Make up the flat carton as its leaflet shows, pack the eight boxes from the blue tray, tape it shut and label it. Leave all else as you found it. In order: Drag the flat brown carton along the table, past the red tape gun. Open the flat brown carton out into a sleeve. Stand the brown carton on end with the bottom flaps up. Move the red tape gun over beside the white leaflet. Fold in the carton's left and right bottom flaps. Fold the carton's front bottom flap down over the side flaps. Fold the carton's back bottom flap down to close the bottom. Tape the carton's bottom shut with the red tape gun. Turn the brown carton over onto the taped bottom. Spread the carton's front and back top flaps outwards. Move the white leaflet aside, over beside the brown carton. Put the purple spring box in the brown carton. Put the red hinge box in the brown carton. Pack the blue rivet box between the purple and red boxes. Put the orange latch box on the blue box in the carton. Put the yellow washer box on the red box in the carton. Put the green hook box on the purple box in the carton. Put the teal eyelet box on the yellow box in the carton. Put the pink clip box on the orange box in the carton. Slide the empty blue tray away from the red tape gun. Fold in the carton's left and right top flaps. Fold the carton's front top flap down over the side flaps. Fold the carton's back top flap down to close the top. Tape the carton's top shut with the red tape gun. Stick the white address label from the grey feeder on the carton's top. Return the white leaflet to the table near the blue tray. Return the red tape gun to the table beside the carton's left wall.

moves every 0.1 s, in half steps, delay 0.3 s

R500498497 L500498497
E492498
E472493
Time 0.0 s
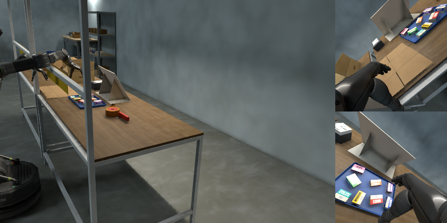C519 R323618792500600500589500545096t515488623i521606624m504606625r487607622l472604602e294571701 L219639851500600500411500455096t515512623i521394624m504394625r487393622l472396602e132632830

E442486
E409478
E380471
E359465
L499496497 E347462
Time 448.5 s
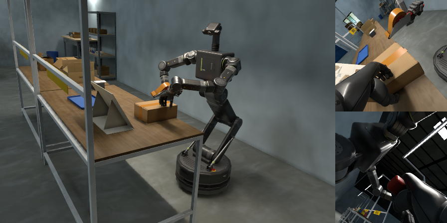C519 R539646816552511415512401495000t515559598i520534573m504533573r491528572l480529586e501603896 L508644715499600501555502417051t515487625i521421625m504420625r487419622l473417610e594601703

R429506513533504523500
R427504511533504523500 Lm499498501
R429504510533504523500
R429506510533504526500
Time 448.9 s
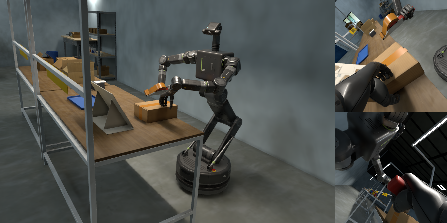C519 R525648819546537420526408472000t515559598i520534573m504533573r491528572l480529586e501592904 L508645715499600501555502417052t515487625i521420625m504420625r487419622l473417610e594601703

R430506511534504525500
R430506511533504523500 Li501499501
R429506510533504523500
R430506508531502525500
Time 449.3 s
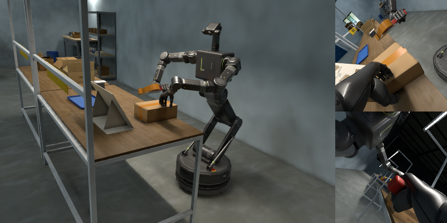C519 R510651822538561431537421451000t515559598i520534573m504533573r491528572l480529586e503584909 L508645715499600501555502417052t515487625i521420625m504420625r487419622l473417610e594601703

R430506508531502525500 Lm500499501
R431506509533504523500
R434510509533504523500
R444530507527502521500 Li500499500
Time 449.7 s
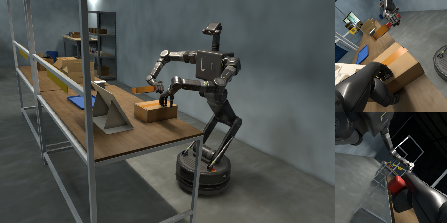C519 R495654825527580447545441434000t515559598i520534573m504533573r491528572l480529586e504580910 L508644715499600501555502417052t515487625i521420625m503419625r487419622l473417610e594601703

R456552504519502518500 Lm500499501
R479572501510502510500e475518465
R494572501
R500546500499500504500
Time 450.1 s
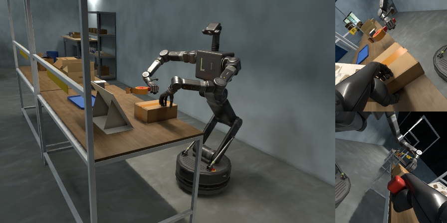C519 R482659827515592464550462422000t515559598i520534573m504533573r491528572l480529586e502579908 L508644715499600501555502417052t515487625i522420625m504419625r487419622l473417610e594601703

Lm501499501
R501496498 Li499498501
hold
Li499498500
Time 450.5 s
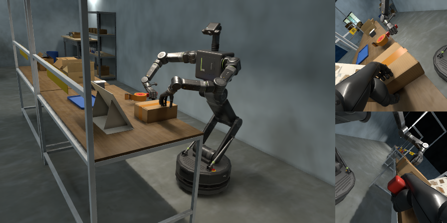C519 R480672828513594468550465421000t515559598i520534573m504533573r491528572l480529586e498583901 L508644715498600501555502417052t515487625i522420625m504420625r487419622l473417610e594601703

hold
R501500498
R501518498496500502500
R502538497493502499500
R504542498 Li499499500
